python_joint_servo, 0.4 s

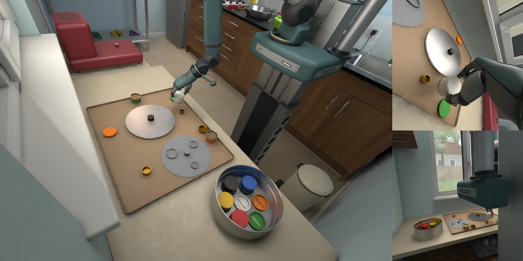R joints 29 59 132 -53 -31, 414 -202 97, -2 -34 -94, 100 -8 1, 32, tips 15 14 124, 15 79 125, 6 44 70. Torso joints 827. Base. Camera 815 434 626, -46 -53 -71, -83 54 14
arm.servo_j([0.508, 1.033, 2.300, -0.920, -0.545])
arm.gripper.move(0.032)
arm.move_thumb(0.015, 0.014, 0.124)
arm.move_index(0.015, 0.079, 0.125)
arm.move_middle(0.006, 0.044, 0.070)
torso.move(0.827)
base.move(0.000, 0.000, 0.000)

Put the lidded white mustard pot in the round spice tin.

arm.servo_j([0.306, 0.880, 2.457, -0.923, -0.547])
arm.gripper.move(0.017)
arm.move_thumb(0.016, 0.028, 0.122)
arm.move_index(0.017, 0.065, 0.124)
arm.move_middle(0.006, 0.044, 0.065)
